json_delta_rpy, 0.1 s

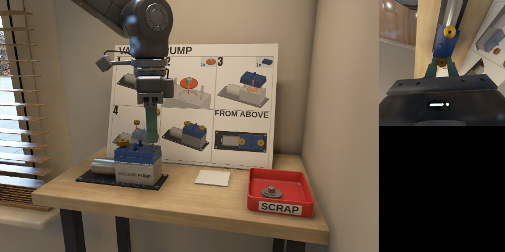R 575 -100 108, 0 0 -100, 56 83 0, 24. Camera 276 -573 273, 62 74 -26, 76 -64 0

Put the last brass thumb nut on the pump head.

{"arm": {"position": {"x": 0.1, "y": -0.4, "z": -2.0}, "grip": 0.00}}
